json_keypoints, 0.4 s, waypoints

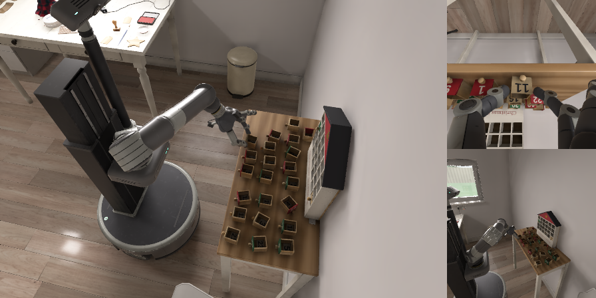R 529 170 42, 64 3 -77, 1 100 4, 48, tips 0 -37 176, 30 125 157, 0 34 179, -30 124 157. Base. Camera 627 -616 1050, -14 56 -81, 97 24 -1
{"arm": {"points": [452.3, 167.1, 133.8, 529.0, 136.5, 40.3, 529.4, 204.2, 43.0], "thumb": [0.0, -36.6, 176.1], "index": [30.3, 124.8, 156.9], "middle": [0.0, 34.4, 178.6], "ring": [-30.3, 124.4, 157.1]}, "base": [0.0, 0.0, 0.000]}

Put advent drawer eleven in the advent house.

{"arm": {"points": [452.8, 167.0, 131.9, 529.4, 147.5, 38.8, 529.7, 193.3, 40.7], "thumb": [0.0, -30.7, 175.2], "index": [30.3, 120.3, 160.4], "middle": [0.0, 24.9, 176.8], "ring": [-30.3, 119.9, 161.1]}}
